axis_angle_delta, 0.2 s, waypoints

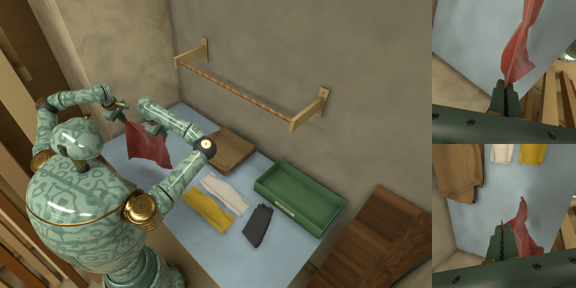R 447 -30 343, 30 0 -95, -95 1 -30, 2. L 444 215 342, 30 1 -95, -95 0 -30, 3. Base. Camera -227 -674 1158, 62 34 -70, 46 -89 -2

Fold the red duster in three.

right position: -1.1 -0.7 -0.2; rotation: 0.17 0.99 0.00 0.5; gripper: 0.2
left position: -1.1 -0.6 -0.2; rotation: -0.55 0.84 0.00 0.7; gripper: 0.3
base: 0.0 0.0 0.0
